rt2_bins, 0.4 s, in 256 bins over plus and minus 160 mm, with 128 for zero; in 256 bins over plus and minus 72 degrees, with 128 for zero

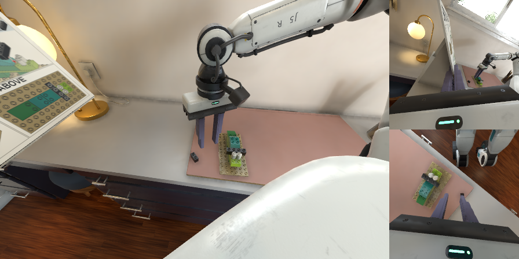R 349 -212 119, -5 0 -100, 17 99 -1, 37. L 317 329 385, 66 -72 -22, -56 -66 50, 3. Base. Camera 140 -41 440, 61 -36 -71, -50 -86 0

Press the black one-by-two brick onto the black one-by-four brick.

0 144 153 101 128 124 145 181 128 128 128 128 128 128 255 128 128 128
